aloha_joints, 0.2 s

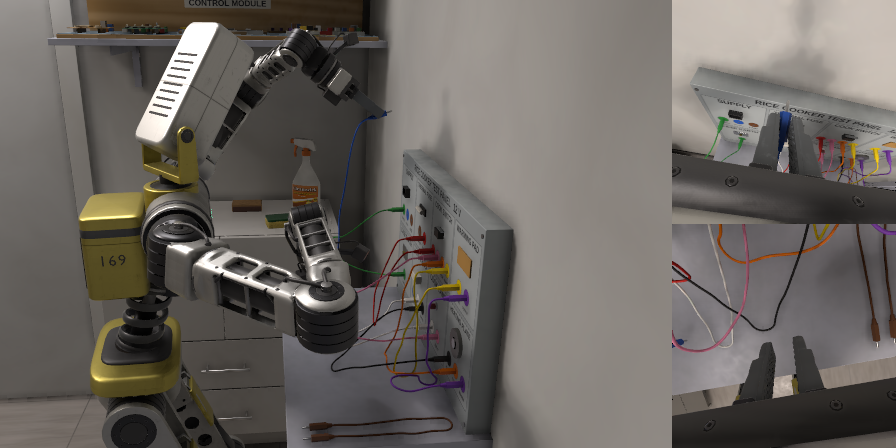R joints 83 50 -77 139 -99 99 -87, 324 -160 133, 21 -2 -98, -12 -99 0, 20. L joints 139 27 -88 94 90 -85 63, 470 59 500, 79 -11 -61, -13 -99 0, 11. Torso joints 420. Base. Camera 90 -1164 685, 22 92 -32, 97 -23 1
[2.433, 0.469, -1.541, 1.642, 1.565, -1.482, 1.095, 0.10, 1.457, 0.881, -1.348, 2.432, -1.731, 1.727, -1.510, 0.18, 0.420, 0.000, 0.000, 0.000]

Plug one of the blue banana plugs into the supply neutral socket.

[2.439, 0.517, -1.557, 1.771, 1.622, -1.497, 1.167, 0.00, 1.457, 0.881, -1.347, 2.432, -1.731, 1.728, -1.509, 0.18, 0.420, 0.000, 0.000, 0.000]
